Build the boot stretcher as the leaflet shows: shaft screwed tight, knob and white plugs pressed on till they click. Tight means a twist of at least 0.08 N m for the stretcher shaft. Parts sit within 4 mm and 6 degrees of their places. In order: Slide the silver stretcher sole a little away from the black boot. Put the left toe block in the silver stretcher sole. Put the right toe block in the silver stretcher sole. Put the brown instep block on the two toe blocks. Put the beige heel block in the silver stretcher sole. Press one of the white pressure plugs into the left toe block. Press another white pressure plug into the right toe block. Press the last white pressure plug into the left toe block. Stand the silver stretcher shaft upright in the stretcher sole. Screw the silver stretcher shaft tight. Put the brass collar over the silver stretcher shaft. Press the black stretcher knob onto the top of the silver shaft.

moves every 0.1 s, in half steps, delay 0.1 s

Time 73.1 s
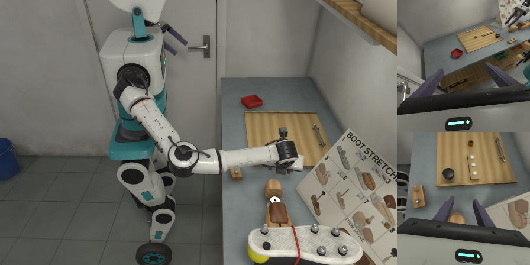C537 R574692442520581555594499467051e486634396 L476632609575559472464502407128e390657613

R535488556506536498492
R537490557506536498500
R537490555505536496492
R532494548503538497500
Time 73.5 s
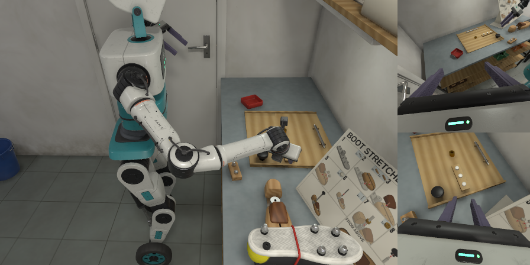C537 R581689454536579550582499442035e486636396 L476632609575559472464502407128e390657613

R531494544504536499500
R534496554504528499500
R536502559504520499500
R529508551502514499500
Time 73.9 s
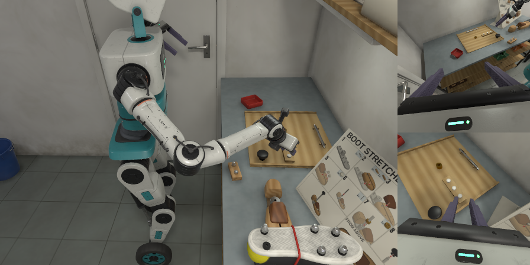C537 R588688466548577542566500425035e489637400 L475632609575559472464502407128e390657613

R519512536501510497503
R510508517
R504504505500502500500
R500500500500500500495
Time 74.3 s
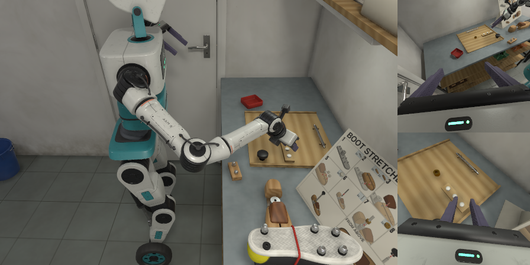C537 R592690472551577539561500421038e494640406 L476632609575559472464502407128e390657613

R498500501500500500500
hold
R500500500500500500505
hold
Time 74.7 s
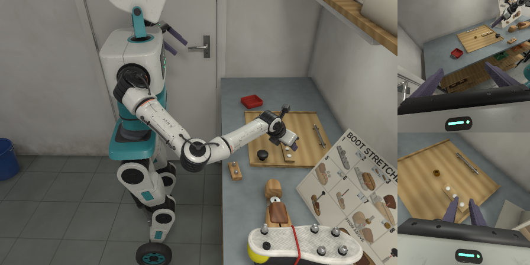C537 R592690472551577539561500421033e494640406 L476632609575559472464502407128e390657613

hold
R503512503
R505524507
R505534509
R506536506
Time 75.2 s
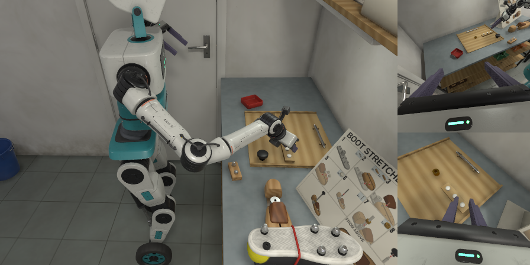C537 R593694473551577539561500421033e494641407 L476632609575559472464502407128e390657612

R506536506
R506532504
R505528502
R503524503
